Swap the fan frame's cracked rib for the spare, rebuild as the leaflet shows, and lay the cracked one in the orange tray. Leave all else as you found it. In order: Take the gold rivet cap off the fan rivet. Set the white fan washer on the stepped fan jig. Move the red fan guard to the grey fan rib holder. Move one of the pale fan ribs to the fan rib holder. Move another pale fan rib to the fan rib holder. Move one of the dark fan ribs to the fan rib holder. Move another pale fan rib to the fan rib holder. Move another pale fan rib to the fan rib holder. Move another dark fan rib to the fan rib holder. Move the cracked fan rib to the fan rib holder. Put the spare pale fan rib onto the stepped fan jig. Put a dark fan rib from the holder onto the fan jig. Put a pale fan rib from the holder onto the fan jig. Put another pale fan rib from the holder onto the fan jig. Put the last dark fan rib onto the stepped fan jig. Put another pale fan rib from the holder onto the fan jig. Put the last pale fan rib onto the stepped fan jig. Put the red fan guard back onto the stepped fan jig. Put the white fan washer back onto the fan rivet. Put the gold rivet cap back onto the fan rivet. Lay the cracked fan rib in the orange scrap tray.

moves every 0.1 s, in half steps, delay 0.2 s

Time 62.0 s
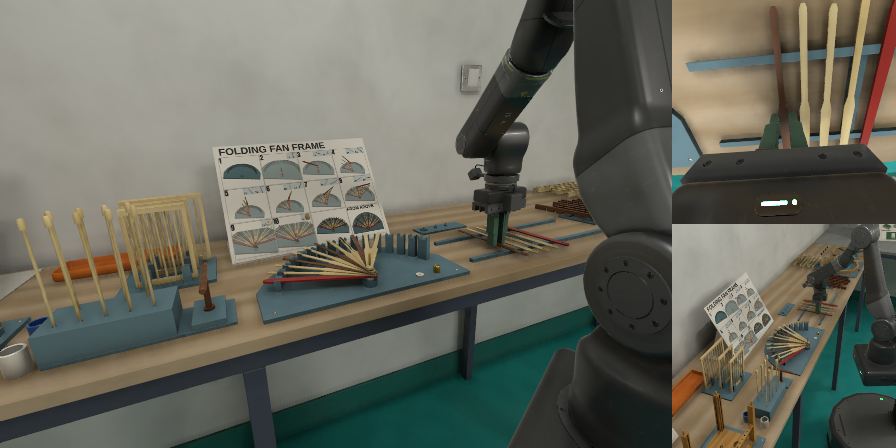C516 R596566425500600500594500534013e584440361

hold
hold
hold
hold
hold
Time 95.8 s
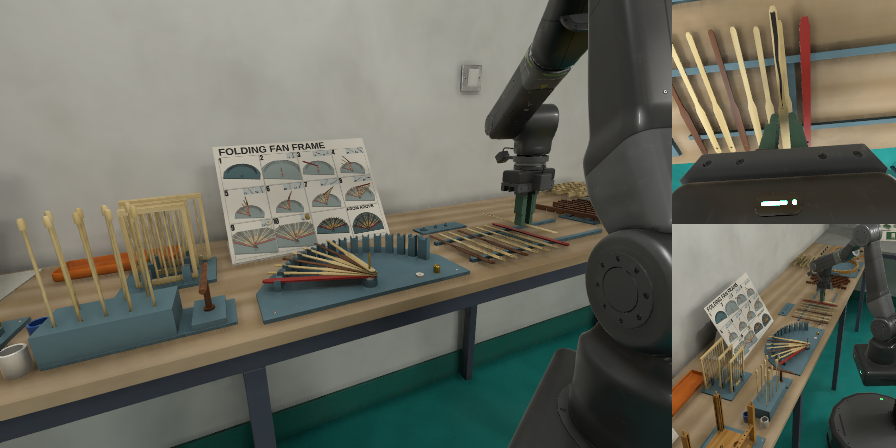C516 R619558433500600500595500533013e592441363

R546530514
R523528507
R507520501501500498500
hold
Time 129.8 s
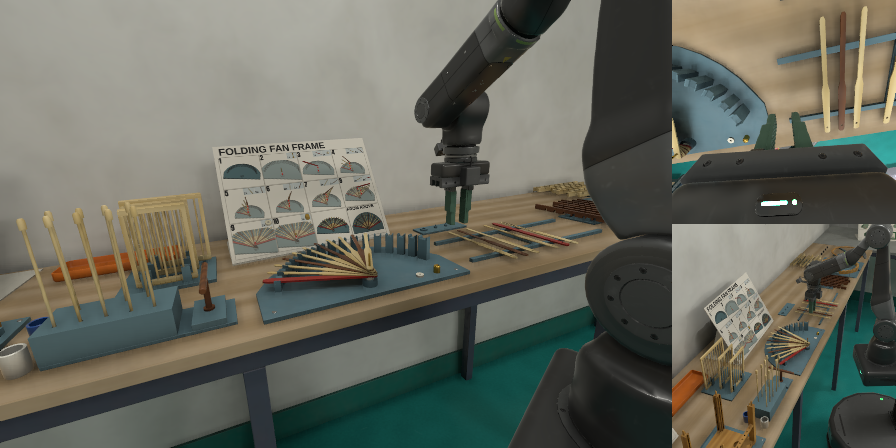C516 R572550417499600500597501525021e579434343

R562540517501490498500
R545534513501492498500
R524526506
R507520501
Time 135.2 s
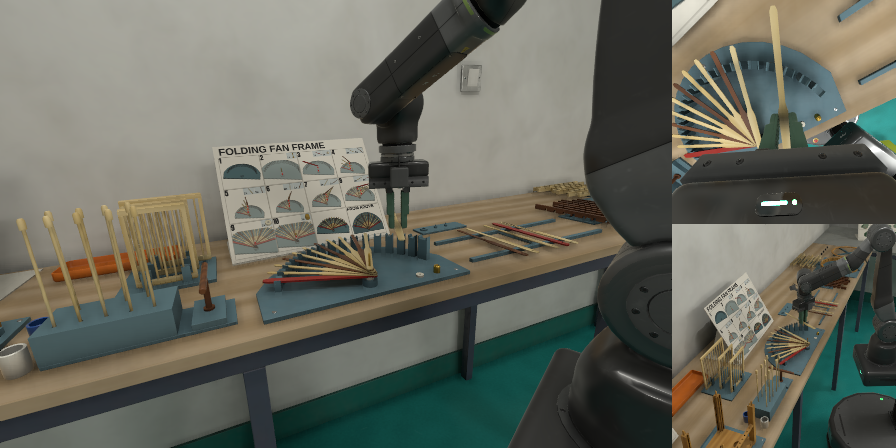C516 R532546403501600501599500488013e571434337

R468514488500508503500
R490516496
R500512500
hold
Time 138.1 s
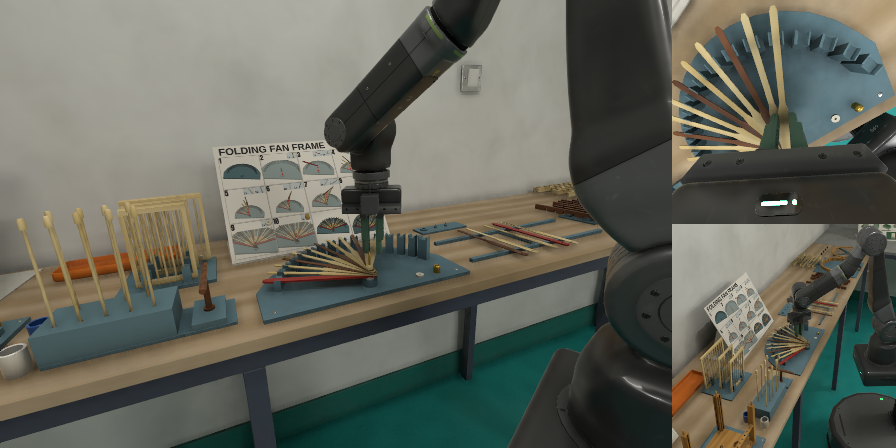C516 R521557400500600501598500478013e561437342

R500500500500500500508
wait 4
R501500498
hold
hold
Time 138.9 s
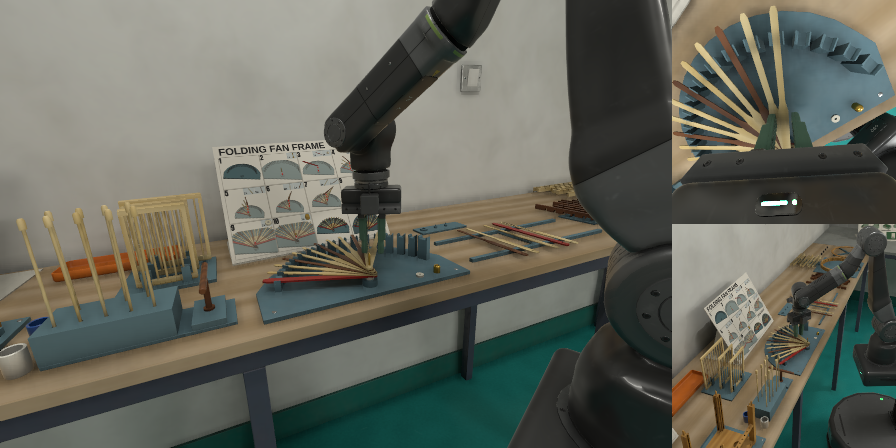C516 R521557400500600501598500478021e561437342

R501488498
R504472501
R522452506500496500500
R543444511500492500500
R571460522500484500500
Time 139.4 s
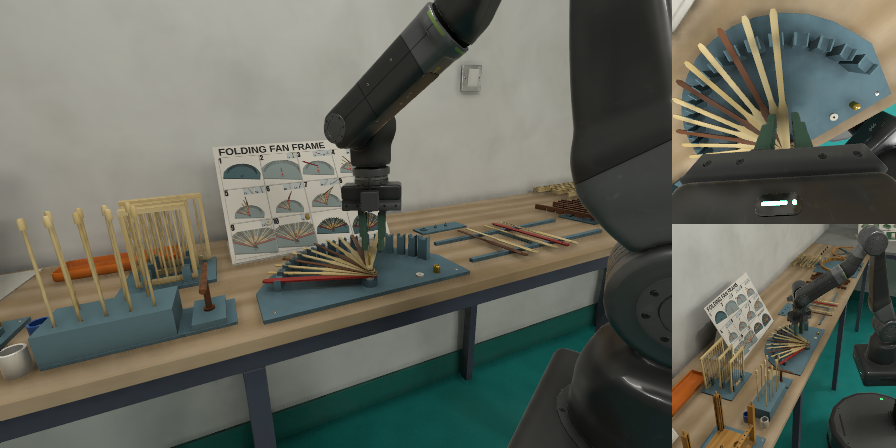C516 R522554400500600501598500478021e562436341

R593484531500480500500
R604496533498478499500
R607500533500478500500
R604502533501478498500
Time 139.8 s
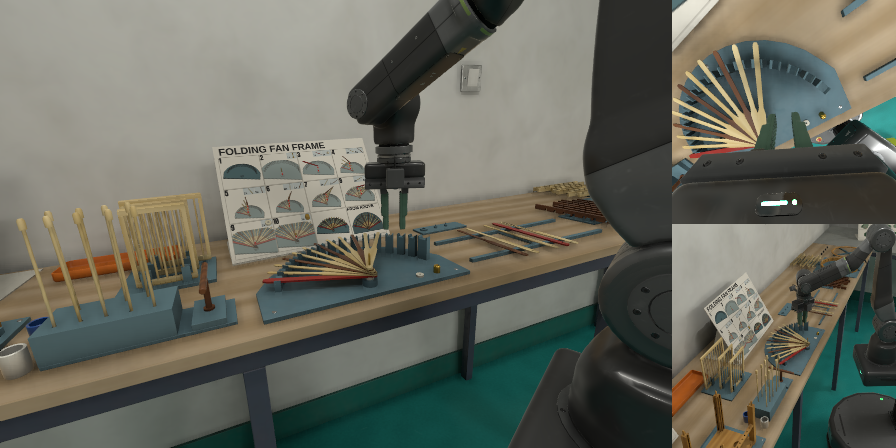C516 R536546404500600501599500489021e571434337

R604506533501476498500
R604514533500476497500
R604522533500478497500
R603528532500478500500
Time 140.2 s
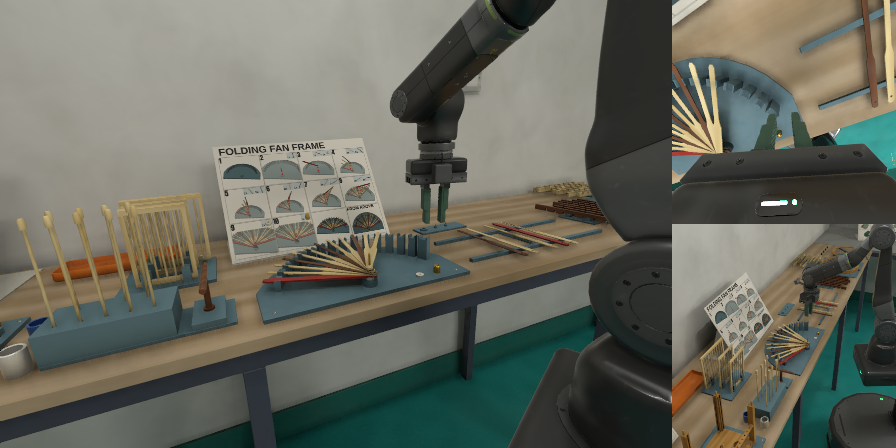C516 R558546412499600501600501506021e577434339

R600534532500478500500
R594538529500480497500
R585538527500482497500
R569534521501486498500
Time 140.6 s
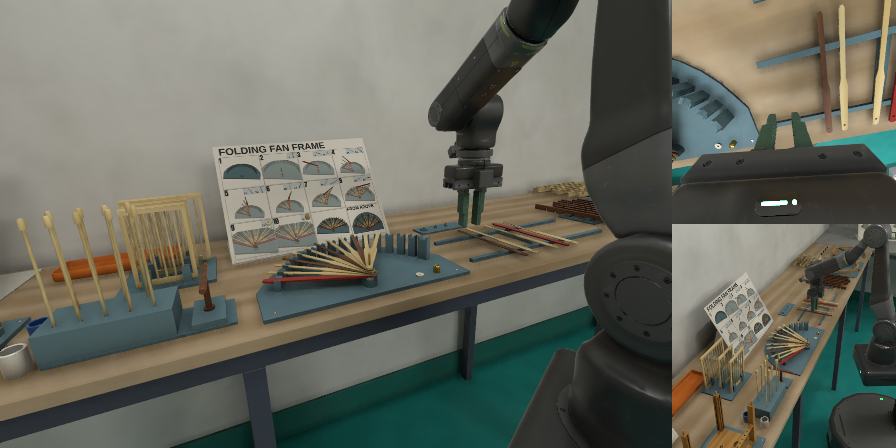C516 R580552419499600500598501522021e581435347

R552530517501488498500
R527526508
R509520502
R501510498
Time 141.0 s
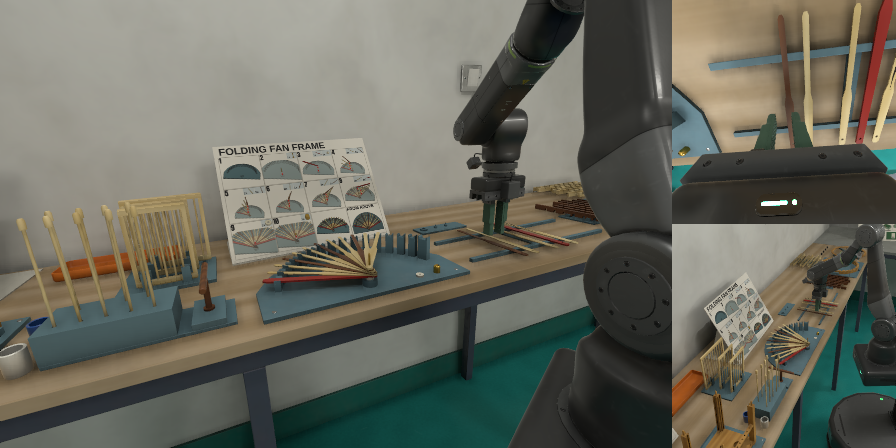C516 R595559424499600500594501533021e584438357

R498502499
hold
hold
hold
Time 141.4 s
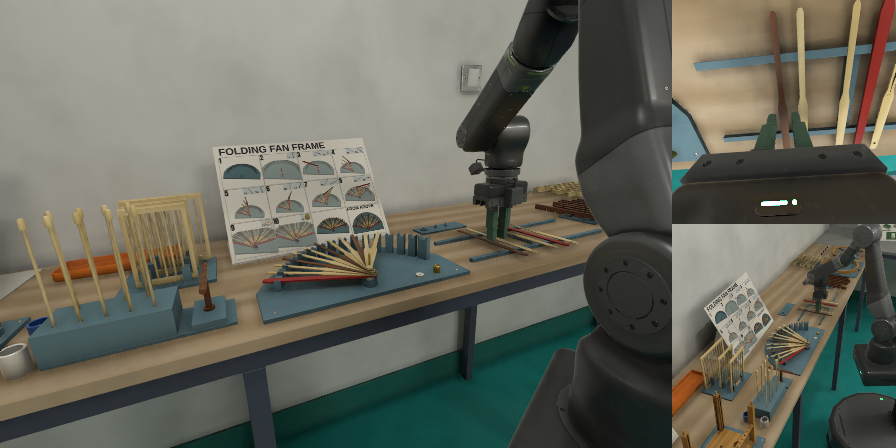C516 R596562425500600500594500534021e584439359

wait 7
R500506497
R498514496
R498516499500498500500
R498514499
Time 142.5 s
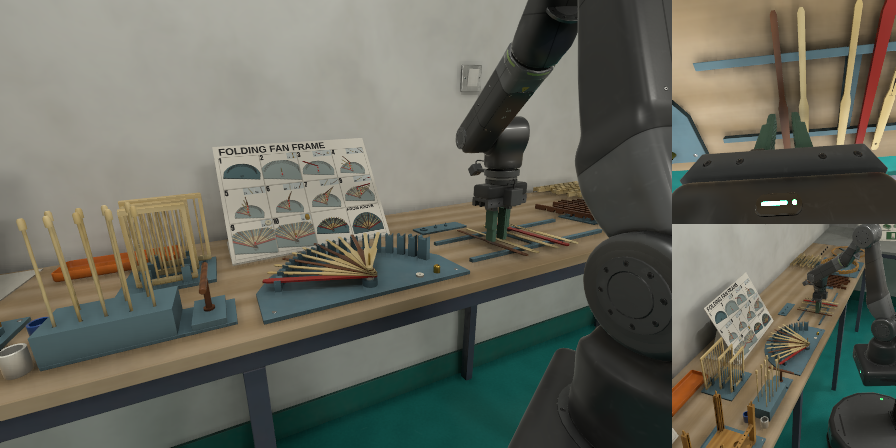C516 R596563424500600500594500534021e584439359

hold
hold
hold
R500500497500500500488
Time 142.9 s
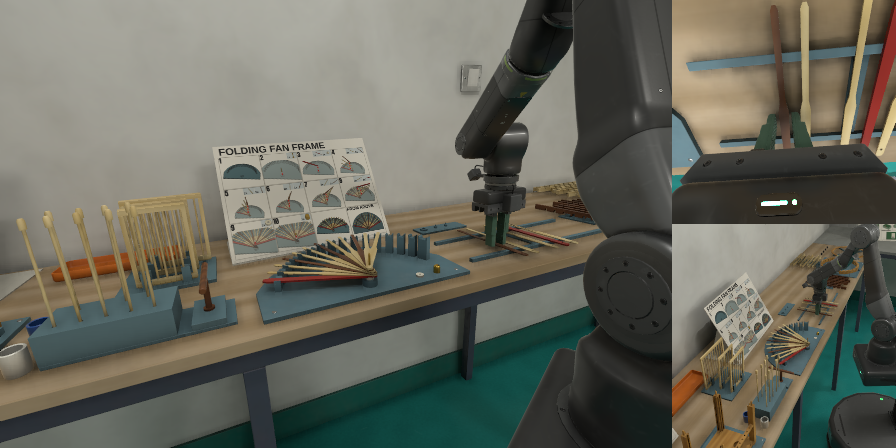C516 R596566424500600500594500534021e584440362

hold
hold
hold
hold
hold
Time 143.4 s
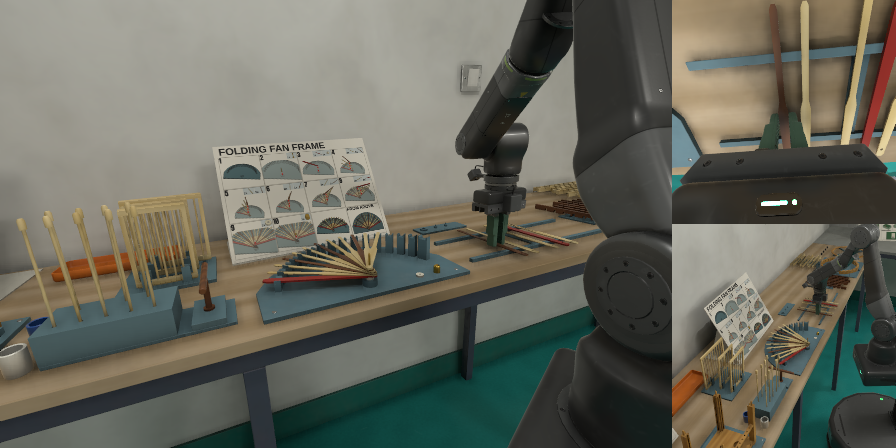C516 R596566424500600500594500534013e584440362

R498498499500500500496
R498498499502500501504
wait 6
R498488499
R494474498501502498500
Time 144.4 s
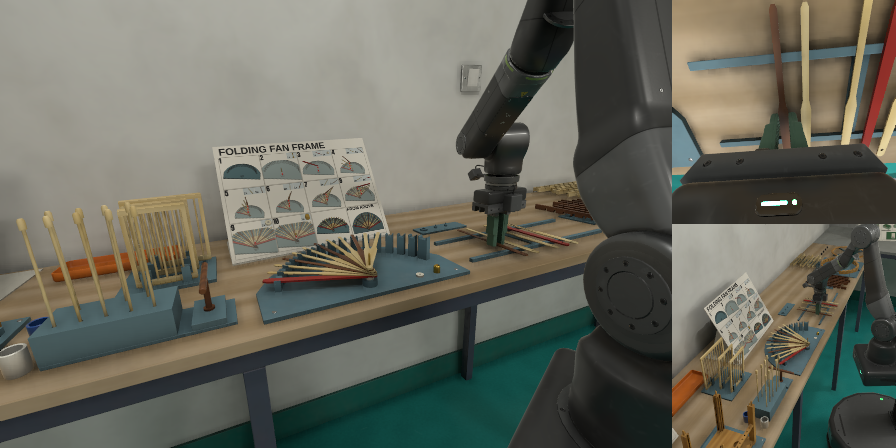C516 R596566424499600500594500534013e584440361

R474460490501508498500
R451454480500514500500
R429452472500520500500
R416454468499524502500
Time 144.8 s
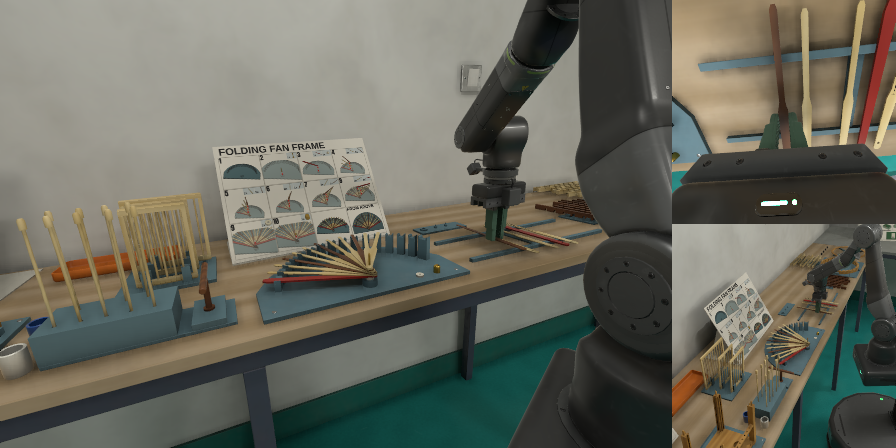C516 R594561424500600501595500532013e584438357

R409458468499526502500
R407462466500526500500
R403470465500528500500
R403476465500528503500
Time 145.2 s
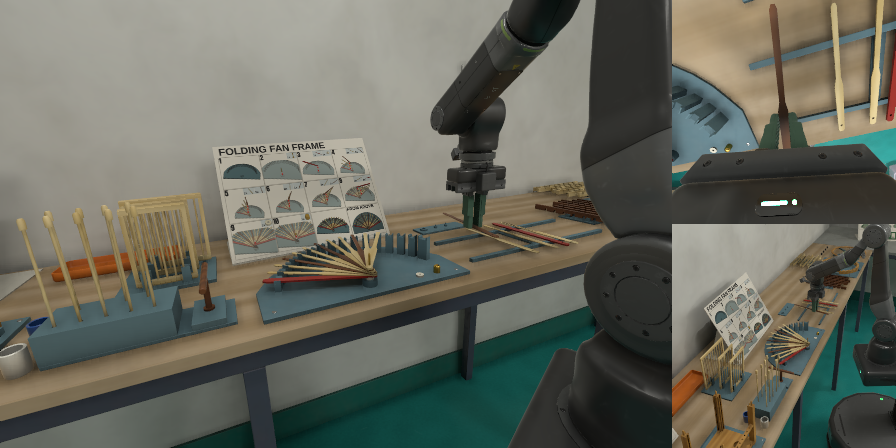C516 R577551418500600501599500515013e580435345

R402484467500528503500
R401492464499528502500
R400498465499530502500
R400498465502530501500
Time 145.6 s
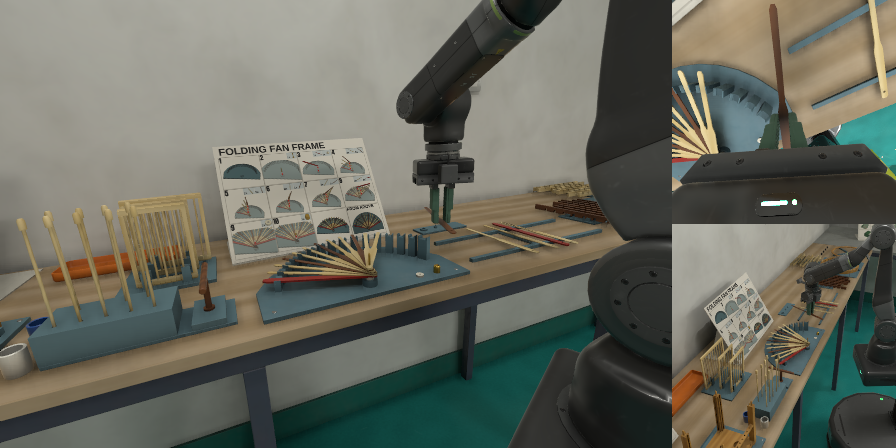C516 R556546410501600501600499495013e577433337

R406500468502526501500
R414502470499524502500
R432506477499520502500
R451512483500514503500
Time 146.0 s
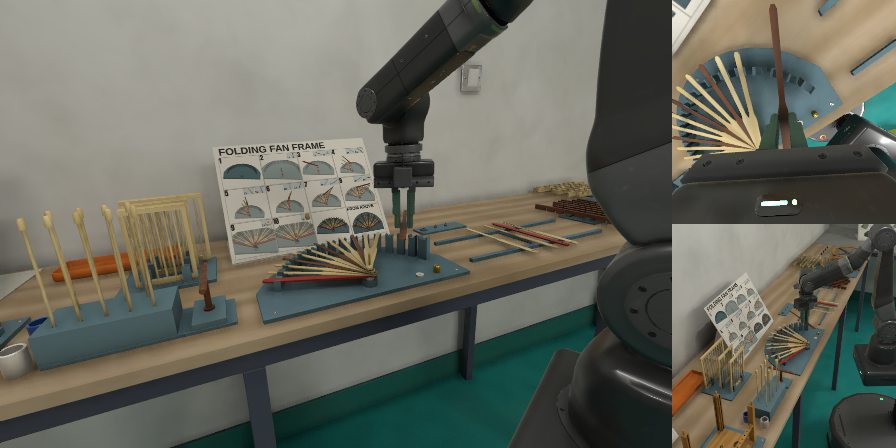C516 R535546403501600502597499474013e572434336

R474516490500508503500
R491516495
hold
R500502500500500500500
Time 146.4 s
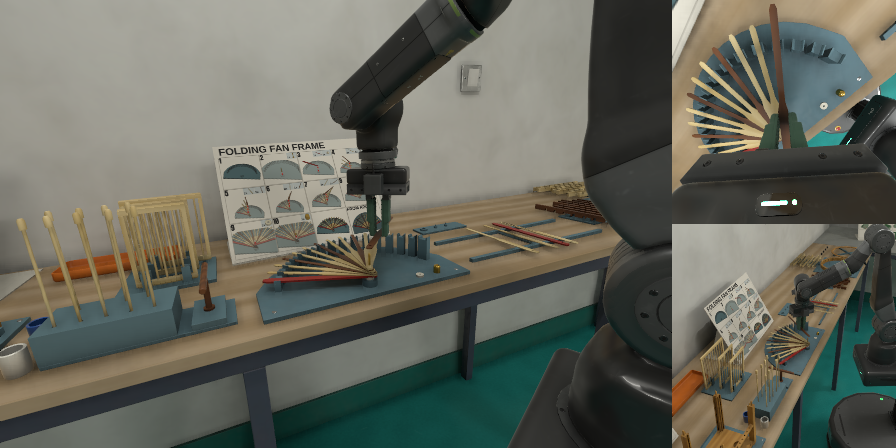C516 R524548399500600501593500463013e567435337

hold
hold
R501500498
hold
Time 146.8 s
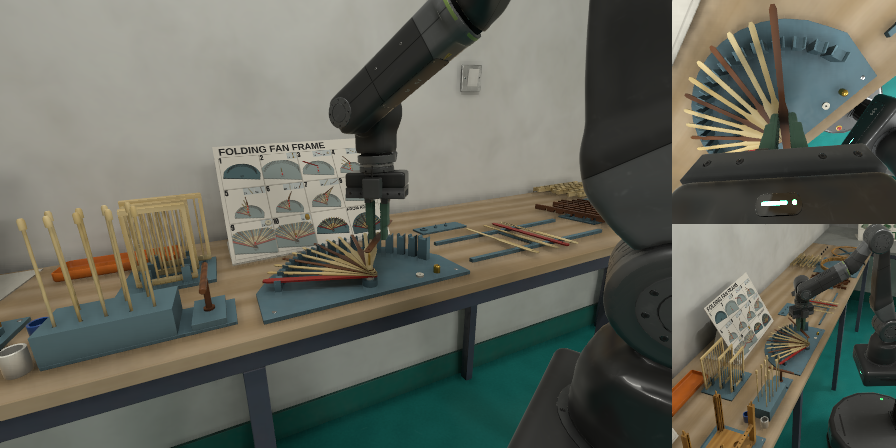C516 R524549399500600501593500463013e566435338

hold
R503500500
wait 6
R500502497
R500504497
R500508497
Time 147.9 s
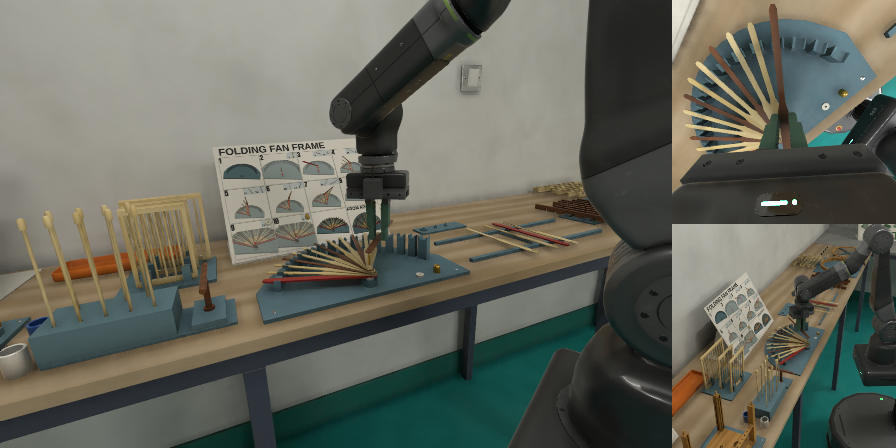C516 R524550399500600501593500463013e566435338

R501512498
R501518498
R501522498
R501522498
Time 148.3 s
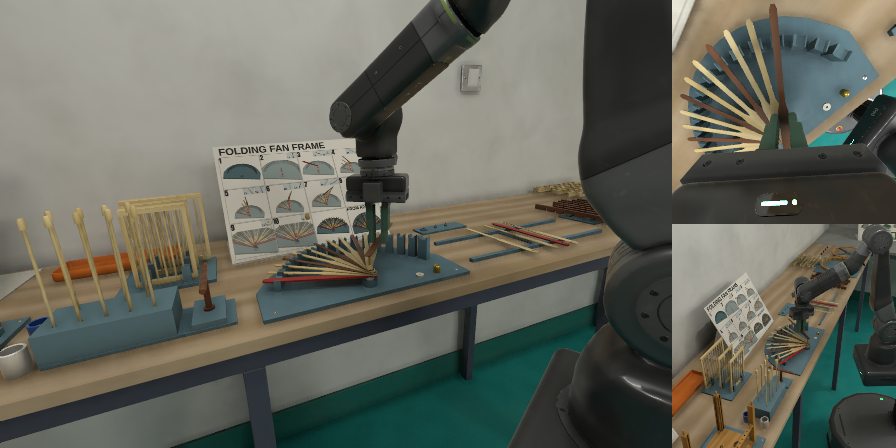C516 R524551398500600501593500463013e565435338

R501516498
hold
hold
hold
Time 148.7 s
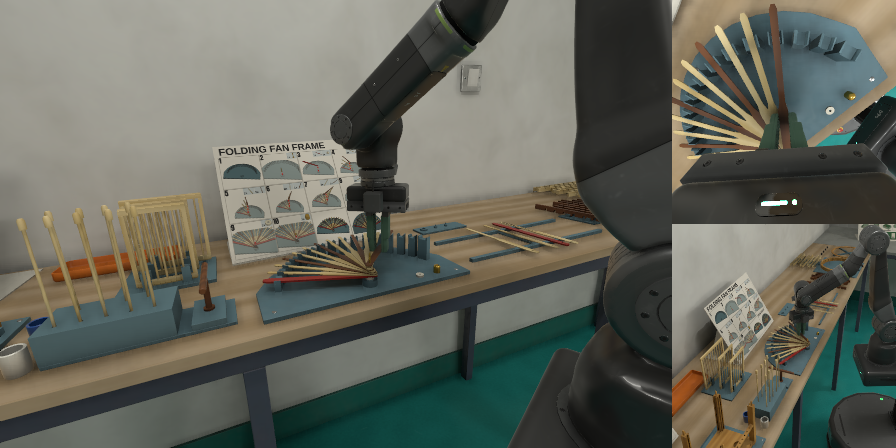C516 R524556398500600501593500463013e563436340

R500500500
R500500500500500500510
R500500500500500500508
hold
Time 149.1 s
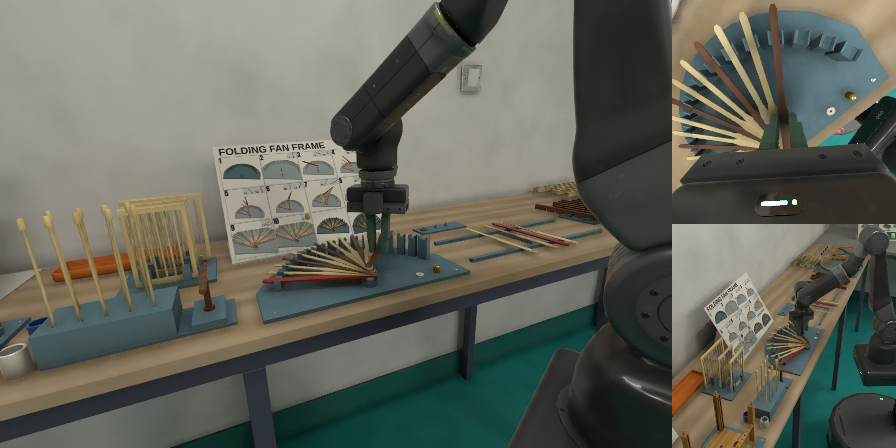C516 R524556399500600501593500463013e563436340

hold
hold
hold
hold
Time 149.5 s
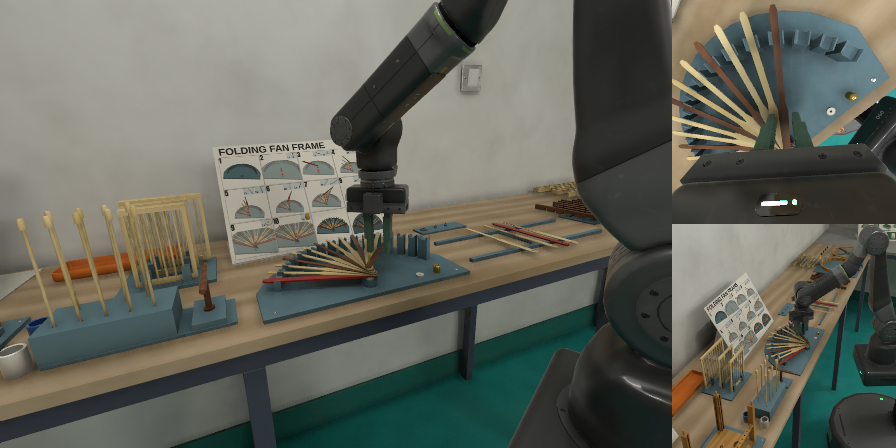C516 R524556399500600501593500463021e563436341

hold
R501488498
R504474498
R517456505500496500500
R538446512500490500500
R564462521500484500500
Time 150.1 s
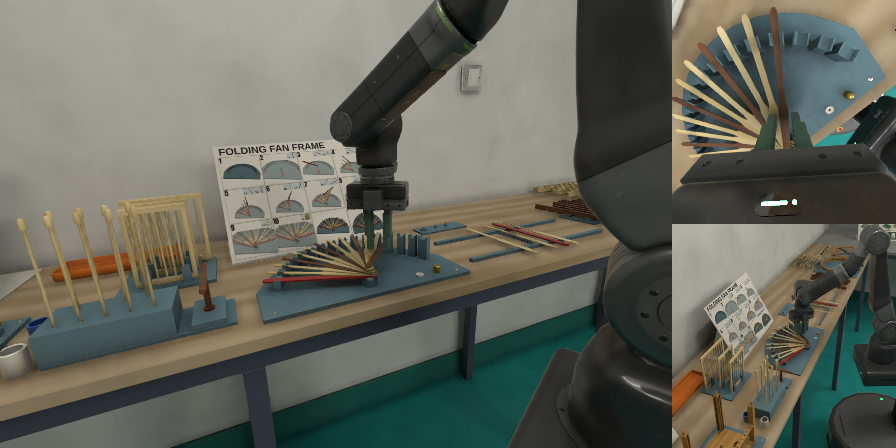C516 R524554399500600501593500463021e564436339

R586484530500478500500
R597498535500474500500
R598500533501474498500
R600502532501474498500
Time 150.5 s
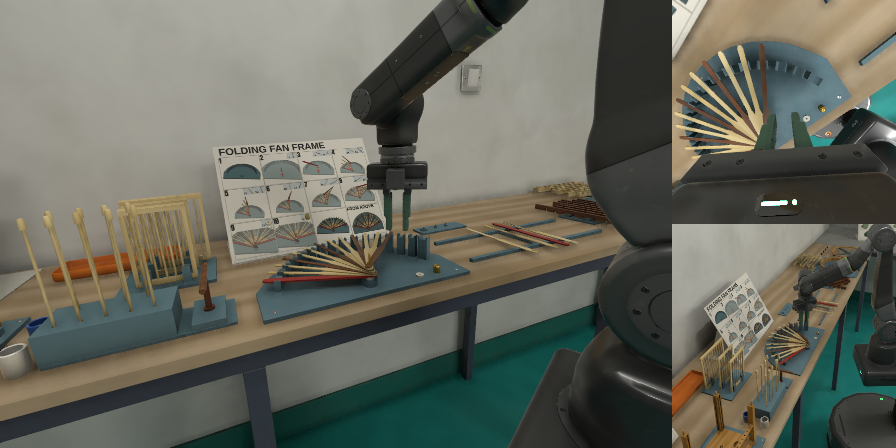C516 R537546403500600501597500474021e572434336

R598504533500474500500
R598508533498474499500
R597514532500474497500
R596520534501474498500
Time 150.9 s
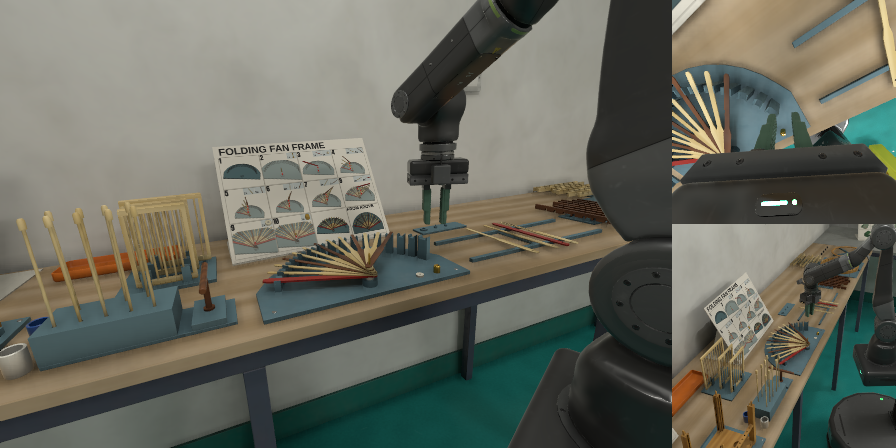C516 R558546411499600501600501493021e577433338

R596524534501474498500
R596528534501476498500
R593532531500476497500
R587532529500476497500
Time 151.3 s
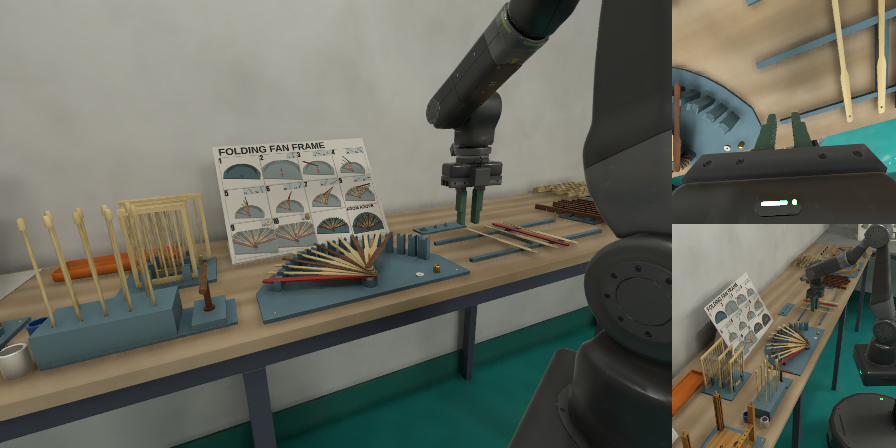C516 R578550418499600500599501512021e580435345

R578528526501478498500
R564526521501484498500
R545524516501488498500
R522522509
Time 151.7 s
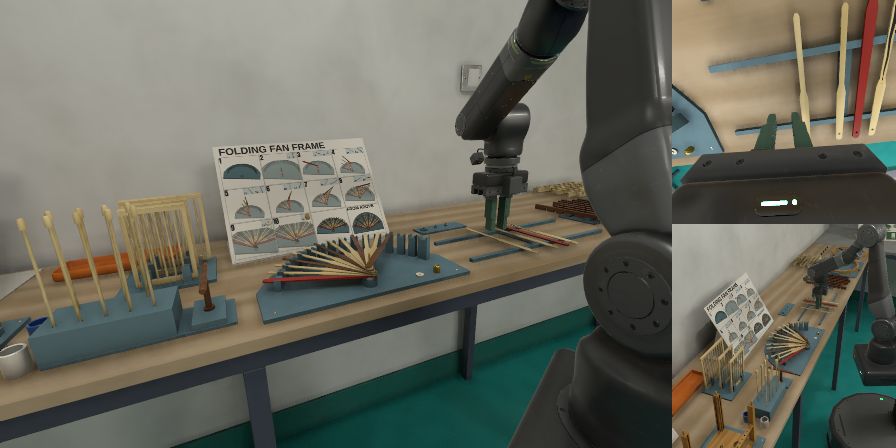C516 R597557424499600500596501529021e585438355

R507516501
R501508498
hold
R498500499
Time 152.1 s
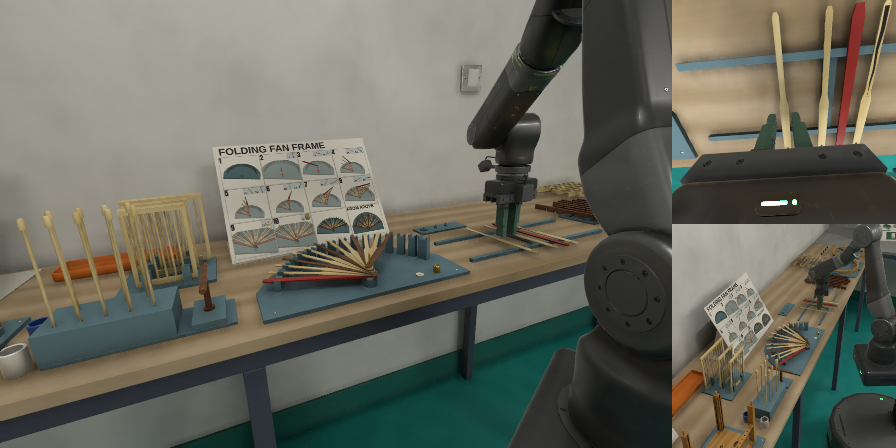C516 R603562427500600500594500535021e587440361

hold
hold
hold
hold
R498498499
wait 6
R498506499
R498514499
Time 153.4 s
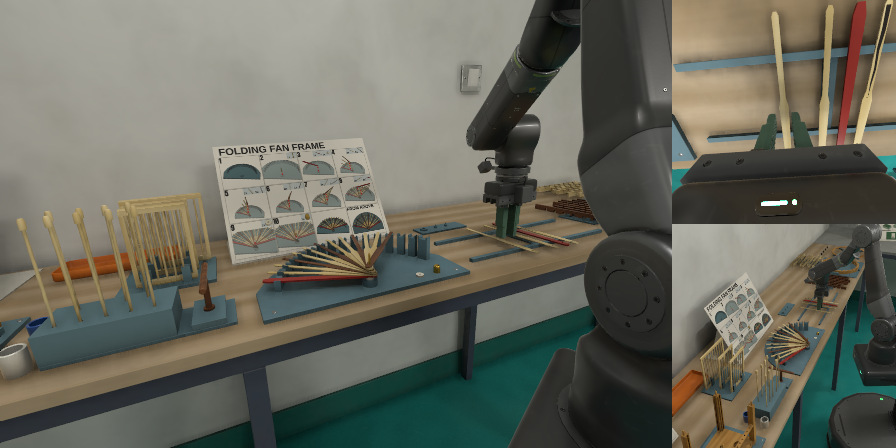C516 R603562427500600500594500534021e587440361

R501518498500498500500
R501514498
R498508499
R498502499
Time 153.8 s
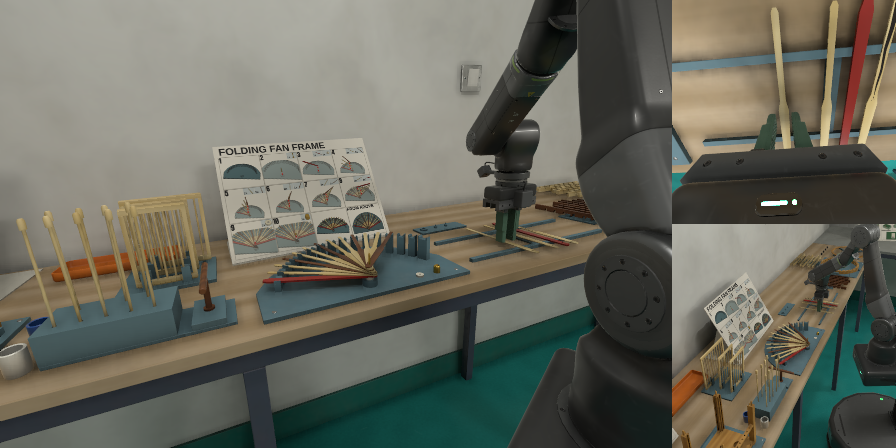C516 R603565427500600500594500535021e587441363

hold
R500498497500500500488
hold
hold
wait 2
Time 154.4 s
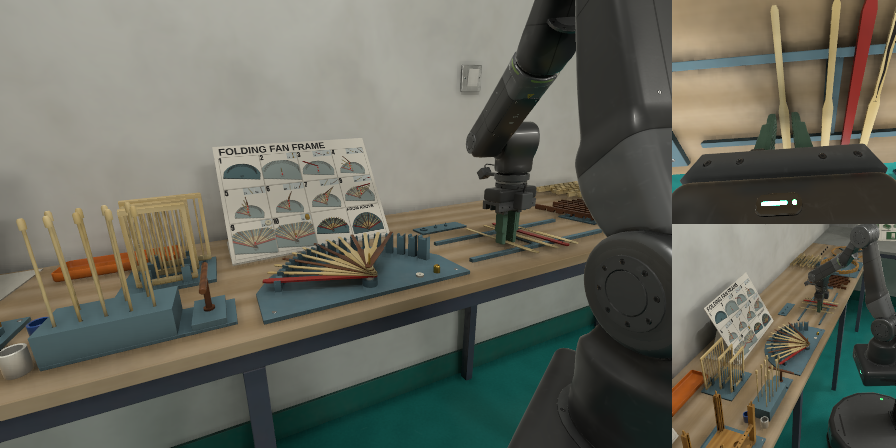C516 R603566427500600500594500535021e587441364

hold
hold
R500500500500500500496
R500500500500500500504
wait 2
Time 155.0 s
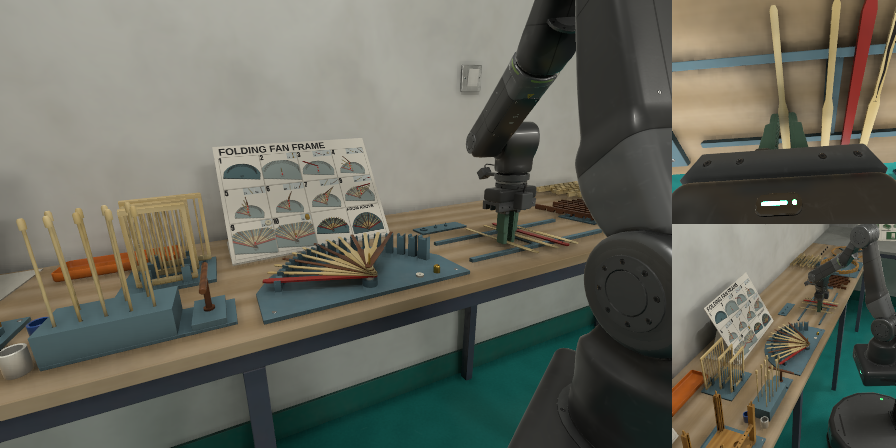C516 R603566427500600500594500535013e587441364

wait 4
R497486497
R491472495500502500500
R469462486500510500500
R443456477500520500500
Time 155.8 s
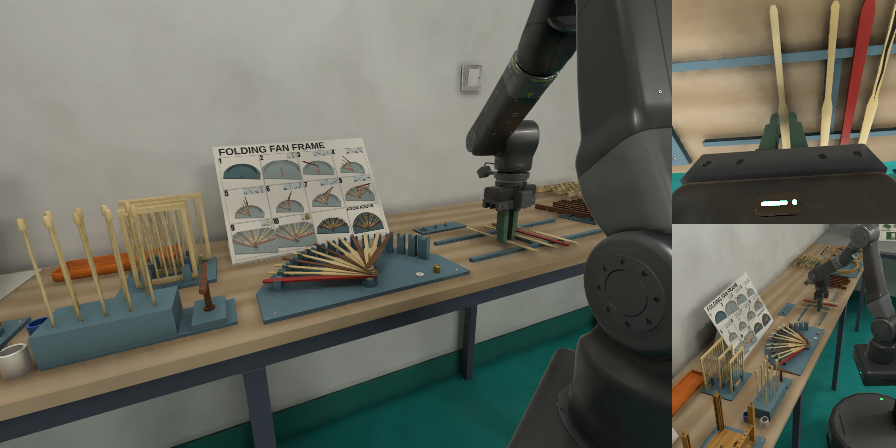C516 R603564427500600500594500535013e587441363

R420456467500526500500
R407460463500530500500
R403462462500532500500
R403464462502534501500
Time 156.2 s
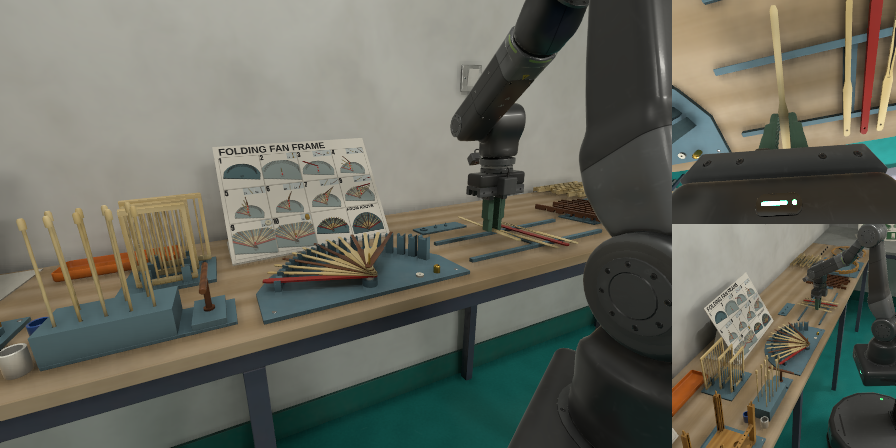C516 R590555422501600500598499520013e583437353

R401468461500534503500
R401472461499534502500
R398480461499534502500
R397490460500534503500
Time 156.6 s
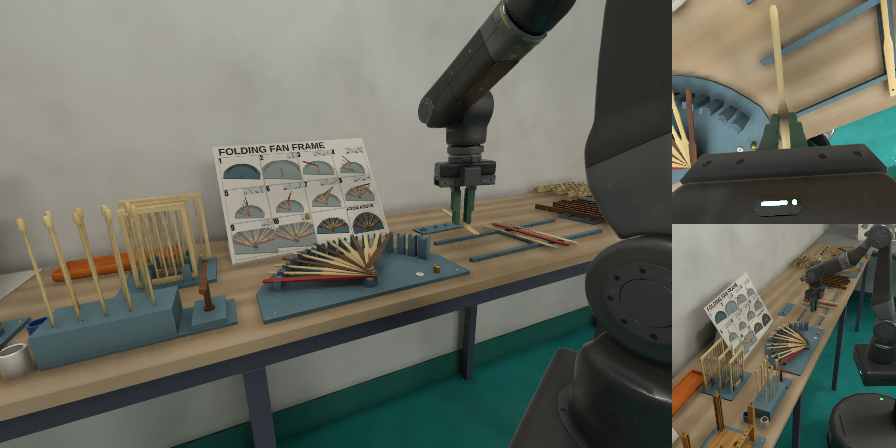C516 R569548414501600501600499495013e579434341

R397496460500534503500
R398498461500534500500
R403500462500532500500
R408500465499530502500
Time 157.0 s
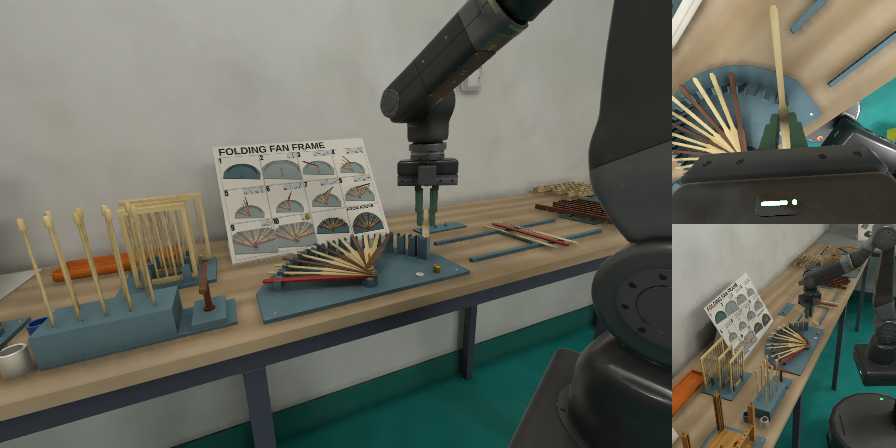C516 R547546405501600501595500470013e576433335

R424504471500526503500
R443510479500518503500
R470516489499510502500
R490516496
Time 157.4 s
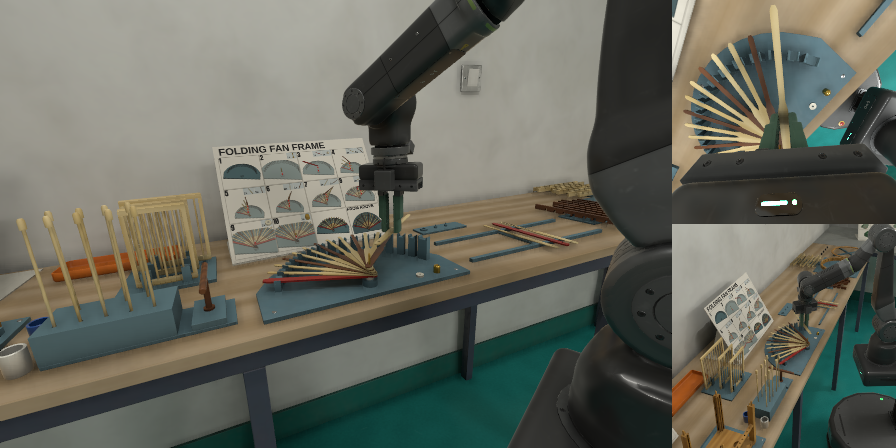C516 R529546398501600501587500451013e571434335

R500510500
hold
hold
hold
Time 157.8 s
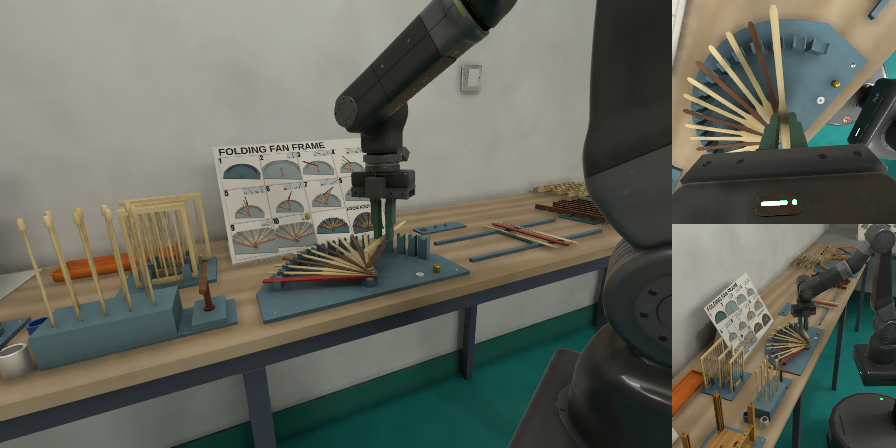C516 R527549398501600500586500449013e568435336

hold
hold
hold
R501500498
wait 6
R500504500
R501508498
R501510498
R501510498
R501516498
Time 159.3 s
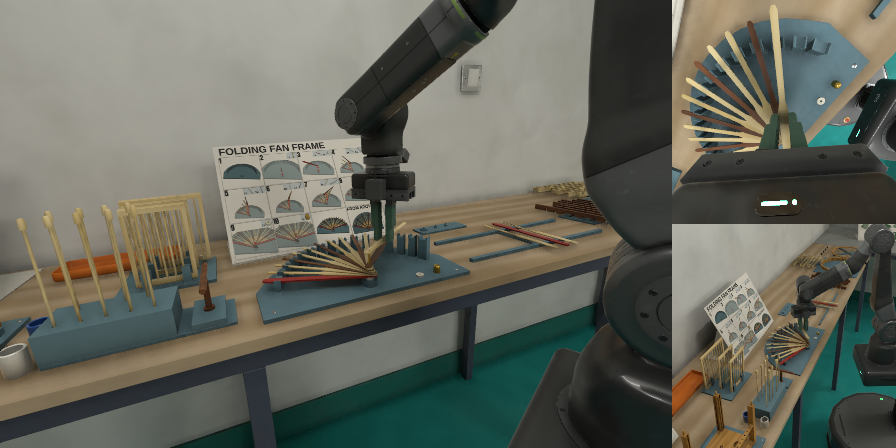C516 R527550398501600500586500449013e567435337

R500522500
R500520500
R501514498
R501506498
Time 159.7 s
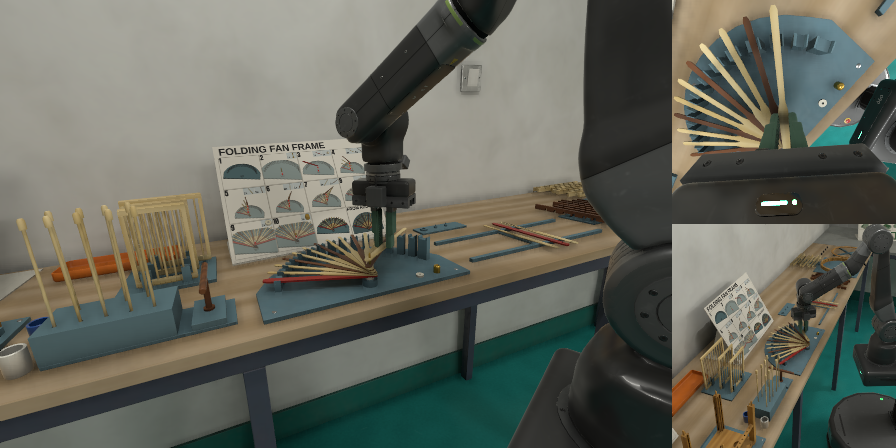C516 R527554397501600500586500449013e566435339

hold
hold
R501500498500502500510
R501500498500502500508
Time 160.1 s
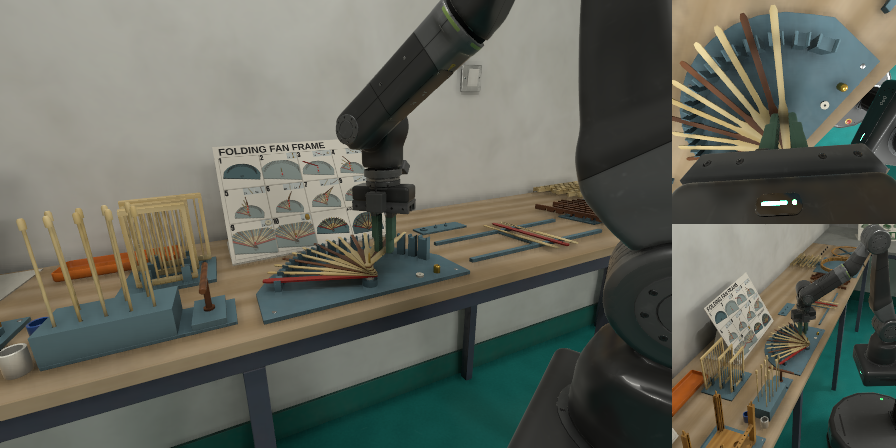C516 R527556397501600500586500449013e565436339

hold
hold
hold
hold
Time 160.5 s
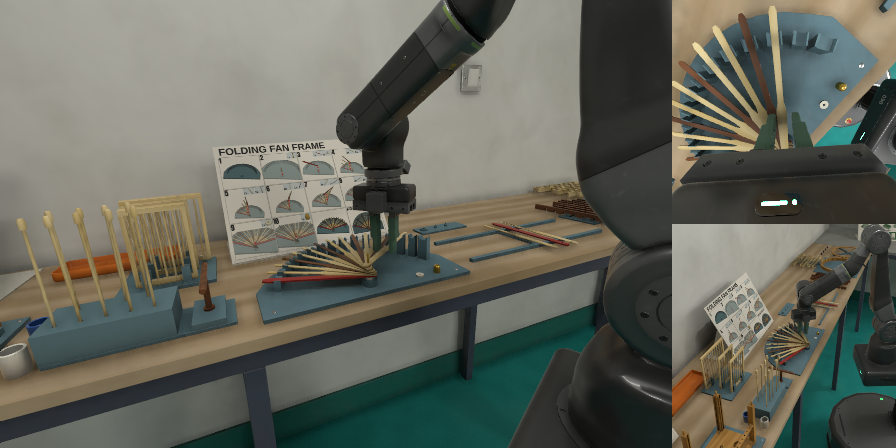C516 R527556397500600501585500448023e565436339

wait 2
R500488500
R503474500500498500500
R519456506500494500500
R538448515500490500500
